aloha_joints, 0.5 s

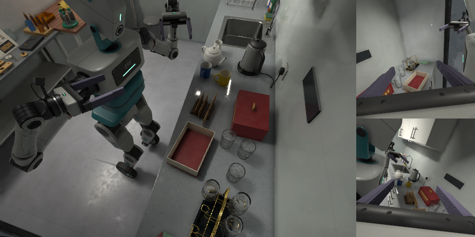R joints -15 69 74 132 -29 71 -29, 251 -207 514, 32 93 -18, 94 -29 19, 128. L joints 16 40 65 137 -52 98 0, 272 262 447, 54 -83 -15, -84 -55 1, 128. Torso joints 377. Base. Camera 700 -537 1000, -28 51 -81, 89 46 -1
[0.276, 0.701, 1.133, 2.386, -0.911, 1.714, -0.009, 1.00, -0.259, 1.201, 1.288, 2.301, -0.513, 1.236, -0.507, 1.00, 0.377, 0.000, 0.000, 0.000]

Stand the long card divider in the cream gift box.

[0.277, 0.701, 1.140, 2.387, -0.906, 1.716, -0.006, 1.00, -0.257, 1.200, 1.293, 2.303, -0.511, 1.237, -0.503, 1.00, 0.377, 0.096, -0.001, -0.026]
